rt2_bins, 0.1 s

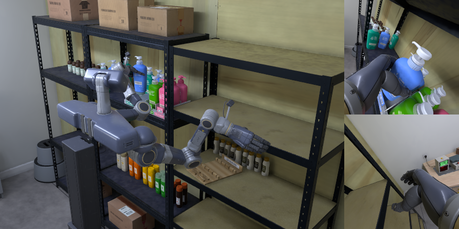R 462 -549 489, 83 -28 -48, -32 -95 0, 77, tips 15 0 124, 21 93 125, 4 92 126, -13 93 122, -27 93 108. L 606 491 560, 89 -16 -42, -18 -98 0, 80, tips 15 1 125, 21 -93 126, 3 -96 126, -13 -94 122, -27 -94 108. Base. Camera -721 -1290 1139, 62 69 -37, 74 -67 0

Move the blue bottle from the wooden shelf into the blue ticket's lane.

0 128 128 128 128 128 128 50 128 128 128 128 128 128 128 128 128 128 128 128 128 128 128 138 128 115 128 128 114 81 128 128 128 128 128 128 128 128 128 128 128 128 128 128 128 128 128 128
